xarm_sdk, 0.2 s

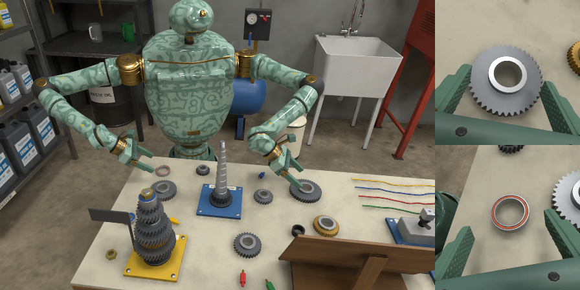R 355 -194 836, -1 76 -65, 100 2 0, 84. L 546 334 846, 35 69 -64, 89 -46 -1, 82. Base. Camera 1275 -117 1534, -81 16 -57, 19 98 1
right.set_servo_cartesian([354.9, -194.2, 836.0, 179.9, -49.5, 91.0])
right.set_gripper_position(647)
left.set_servo_cartesian([546.4, 334.1, 845.8, -179.1, -50.4, 62.2])
left.set_gripper_position(634)
base.move(0.0, 0.0, 0.0)

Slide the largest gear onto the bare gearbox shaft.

right.set_servo_cartesian([355.5, -186.8, 831.6, 180.0, -49.5, 91.0])
left.set_servo_cartesian([546.5, 334.0, 845.7, -179.1, -50.4, 62.2])
